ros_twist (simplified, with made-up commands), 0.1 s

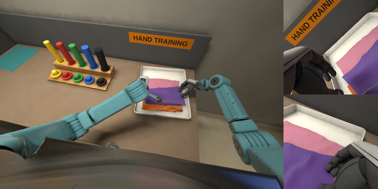R 541 -186 830, -25 46 -85, 97 15 -21, 30, tips 15 25 124, 21 69 126, 4 69 125. L 462 47 918, 15 0 -99, -99 -3 -15, 30, tips 15 -24 125, 21 -69 125, 4 -69 125. Base. Head 9 57. Camera 116 11 1412, 53 8 -84, 15 -99 0

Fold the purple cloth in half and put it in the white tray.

right_twist: {linear: {x: 0.015, y: -0.001, z: -0.002}, angular: {x: 0.00, y: 0.00, z: 0.00}}
right_gripper: {position: 0.031}
right_thumb: {thumb_x: 0.000, thumb_y: 0.000, thumb_z: 0.000}
right_index: {index_x: 0.000, index_y: 0.000, index_z: 0.000}
right_middle: {middle_x: 0.000, middle_y: 0.000, middle_z: 0.000}
left_twist: {linear: {x: 0.000, y: 0.000, z: 0.000}, angular: {x: 0.00, y: 0.00, z: 0.00}}
left_gripper: {position: 0.030}
left_thumb: {thumb_x: 0.000, thumb_y: 0.000, thumb_z: 0.000}
left_index: {index_x: 0.000, index_y: 0.000, index_z: 0.000}
left_middle: {middle_x: 0.000, middle_y: 0.000, middle_z: 0.000}
cmd_vel: {linear: {x: 0.000, y: 0.000}, angular: {z: 0.00}}
head: {pan: 0.00, tilt: 0.00}
